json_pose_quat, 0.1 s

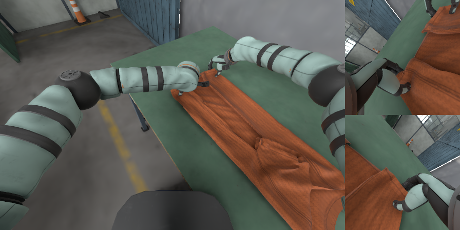R 725 -210 15, 1 0 -100, 86 50 1, 29, tips 13 20 104, 18 60 105, 4 64 105. L 597 -28 13, 0 0 -100, -96 -28 0, 19, tips 14 -27 102, 18 -56 104, 4 -61 104. Base. Head 0 45. Camera 186 -1 469, 53 0 -85, 0 -100 0
{"right": {"position": [0.725, -0.210, 0.015], "rotation": [0.001, 0.498, 0.867, 0.003], "gripper": 0.029, "thumb": [0.013, 0.020, 0.104], "index": [0.018, 0.060, 0.105], "middle": [0.004, 0.064, 0.105]}, "left": {"position": [0.597, -0.028, 0.013], "rotation": [0.001, -0.801, 0.598, 0.000], "gripper": 0.019, "thumb": [0.014, -0.027, 0.102], "index": [0.018, -0.056, 0.104], "middle": [0.004, -0.061, 0.104]}, "base": [0.000, 0.000, 0.000], "head": [0.001, 0.786]}

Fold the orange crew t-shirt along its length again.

{"right": {"position": [0.726, -0.210, 0.012], "rotation": [0.002, 0.498, 0.867, 0.004], "gripper": 0.014, "thumb": [0.014, 0.029, 0.102], "index": [0.018, 0.054, 0.103], "middle": [0.004, 0.059, 0.104]}, "left": {"position": [0.598, -0.027, 0.009], "rotation": [0.003, -0.802, 0.598, -0.001], "gripper": 0.016, "thumb": [0.014, -0.026, 0.103], "index": [0.018, -0.055, 0.105], "middle": [0.004, -0.058, 0.104]}, "head": [0.001, 0.784]}
